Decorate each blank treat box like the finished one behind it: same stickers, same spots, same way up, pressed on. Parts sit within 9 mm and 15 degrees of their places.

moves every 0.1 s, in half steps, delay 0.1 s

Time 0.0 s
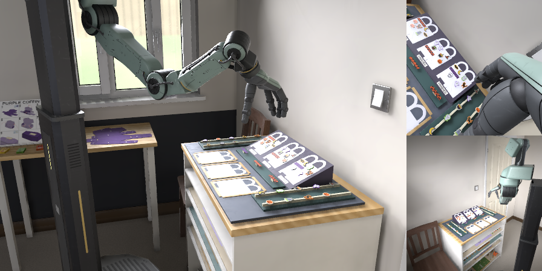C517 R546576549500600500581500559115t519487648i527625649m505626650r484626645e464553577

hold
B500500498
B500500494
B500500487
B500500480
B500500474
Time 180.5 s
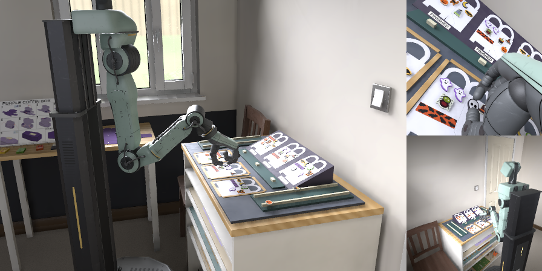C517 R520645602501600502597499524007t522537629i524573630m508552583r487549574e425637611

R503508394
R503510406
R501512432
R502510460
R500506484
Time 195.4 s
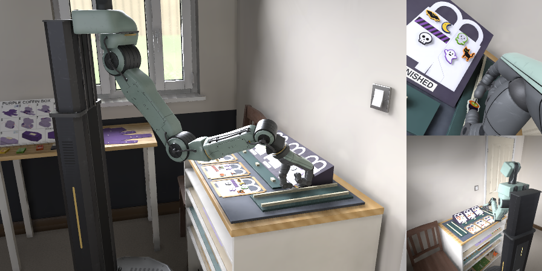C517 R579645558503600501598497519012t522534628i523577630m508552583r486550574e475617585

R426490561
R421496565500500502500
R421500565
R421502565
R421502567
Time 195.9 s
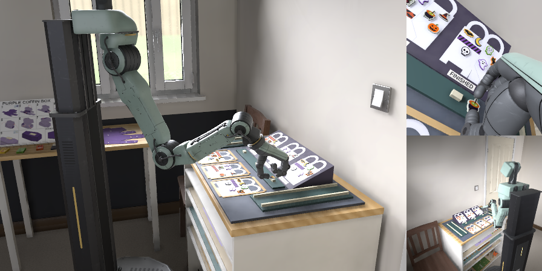C517 R561643573503600500598497519012t522534628i523577630m508552583r486550573e461627594

R423504567500500504500
R421504567
R421504565
R421508565502498504500
R423510565
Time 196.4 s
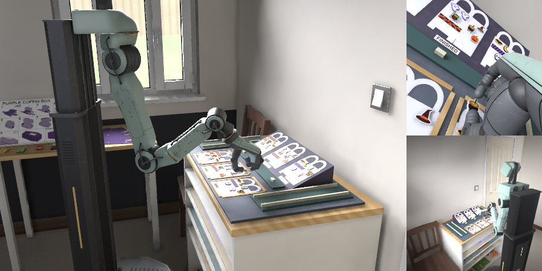C517 R536644593502600500598498519012t522534628i523577630m508552583r486550573e437636608

R426510561
R444512546500500502500
R464514530
R482510514
hold
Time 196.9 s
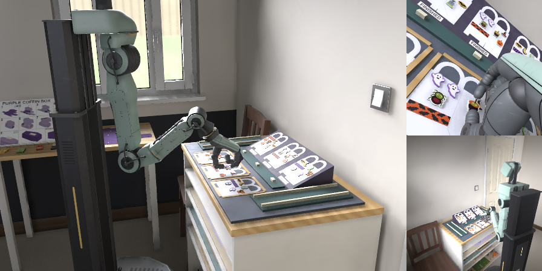C517 R521647606501600500598499519012t522534628i523577630m508552583r486550573e422637613

hold
hold
R502512502500502502500
R502522504500504500500
R500518502
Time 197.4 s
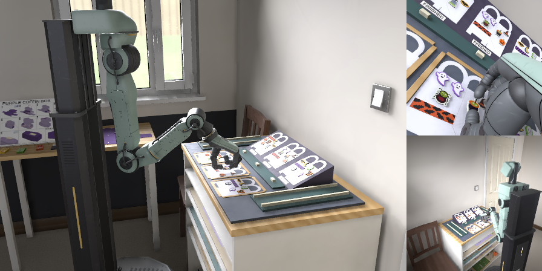C517 R521649606500600500598500518012t522534628i523577630m508552583r486550573e421637613

R500510500500502500500i500498500
R500506500i500499500
Rt500499500i500501500
R500496500
R500492500t500500501i500499500m500500506r500499506
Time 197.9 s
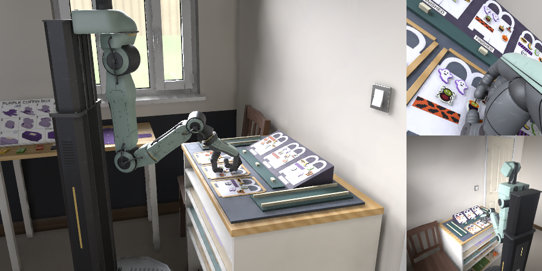C517 R521651606500600500599500517013t522533628i523578630m508552583r486550573e420637614

R500492498t500503500i500497499m500500504r500499504
R500494498t500501500i500499500m500500505r500499505
R500496498t500504500i500497500
R498498498t500504500i500496500
hold
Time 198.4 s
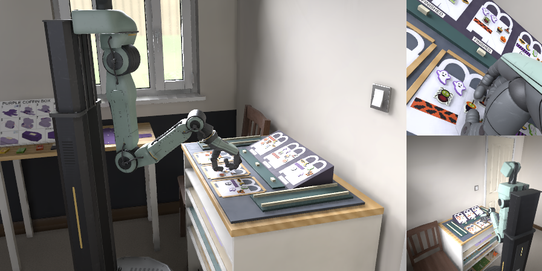C517 R521650606500600500599500517009t522536629i524575630m508552589r486548579e420637613

Rt500503500i500495500
R500502500t500502500i500496500
R500504500t500502500i500496500
R500510500t500503500i500495500
R500514500t500504500
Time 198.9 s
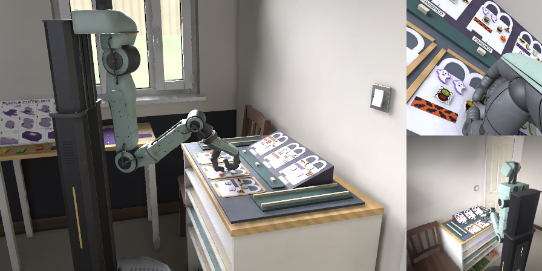C517 R521650606500600500599500517002t522540629i524569630m508552589r486548580e420637613

R500510500t500504500i500496500
Rt500504500i500496501
Rt500503500
Rt500503500
Rt500504500i500500501
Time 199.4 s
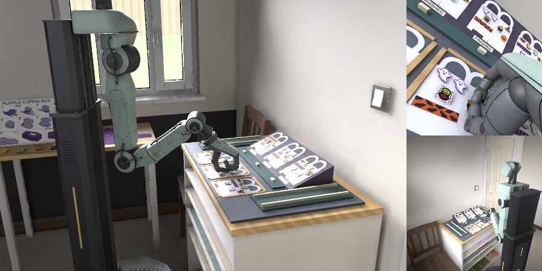C517 R521651606501600500599499517000t522545628i525562630m508552589r486548580e419637614

hold
R500498500t501504500
R502486498t501499500i500501501
R512468488t500494500i499506500
R524454474t500487499i498516500
R540442456t500483499i497521500
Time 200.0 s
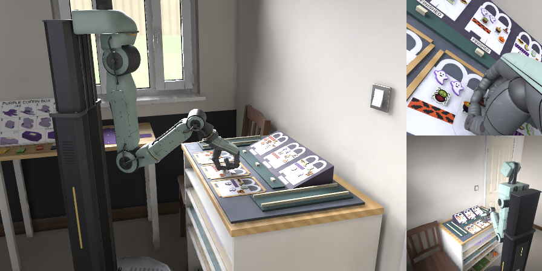C517 R522648604500600500599500517000t522546629i525565631m508552589r486548580e423637613

R550438444t500486500i498517500
R553436438t500490501
R553436438
R554436440
R555438438500500500500t500499500
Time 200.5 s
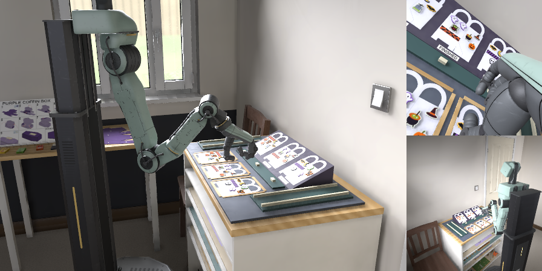C517 R536629588500600500599500517024t522526629i522587631m508552589r486548580e453631599

R555440438
R552444442
R538456456
R526470470
R512484486
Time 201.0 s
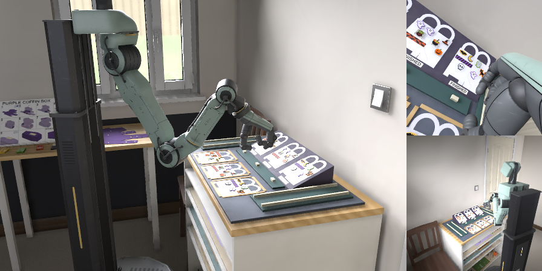C517 R549615573499600501599501517025t522526629i522587631m508552589r486548580e469622589

hold
hold
R500500500500500500500
hold
hold
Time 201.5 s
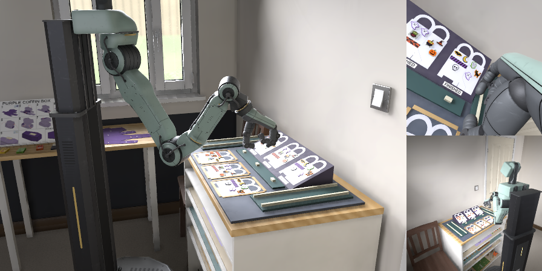C517 R550613572500600500599500517025t522526629i522587631m508552589r486548580e471620587

hold
R500500502
hold
hold
hold
hold
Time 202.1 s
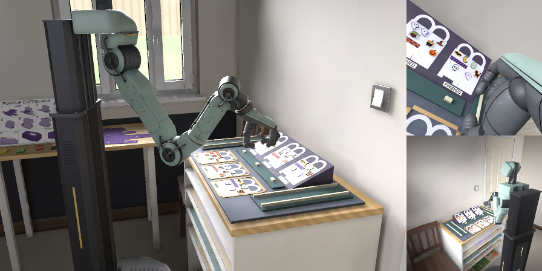C517 R550613572500600500599500517025t522526629i522587631m508552589r486548580e471620587

hold
hold
hold
hold
hold
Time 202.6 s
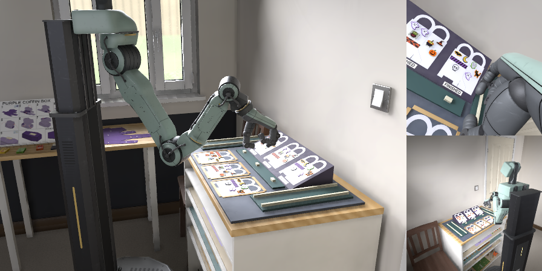C517 R550613572500600500599500517025t522526629i522587631m508552589r486548580e471620587

done
